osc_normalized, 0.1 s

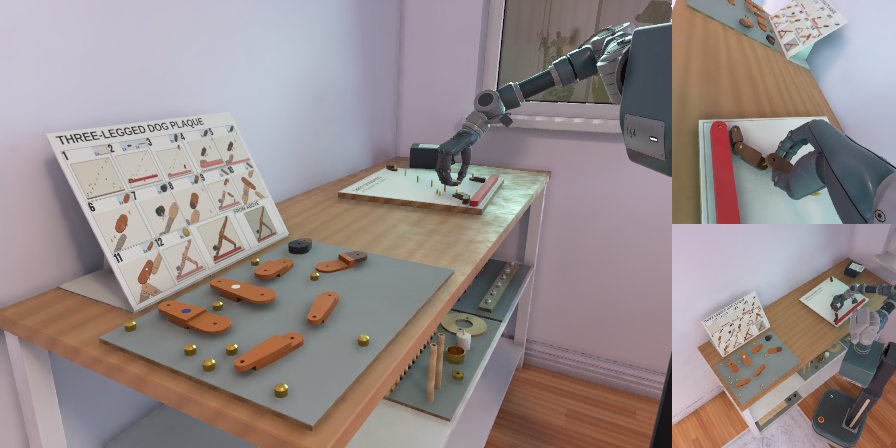R 327 -517 62, 1 0 -100, 89 46 1, 17, tips 14 29 124, 24 60 125, 6 62 125, -10 42 56, -22 42 51. Base. Camera 492 859 368, 11 -95 -31, -99 -11 0

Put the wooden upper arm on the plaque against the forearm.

[-0.001, -0.002, -0.006, 0.003, -0.003, -0.014, 0.95, 0.000, 0.000, 0.000, 0.000, 0.000, 0.000, 0.000, 0.000, 0.000, 0.000, 0.000, 0.000, 0.000, 0.000, 0.000, 0.000, 0.000, 0.000]
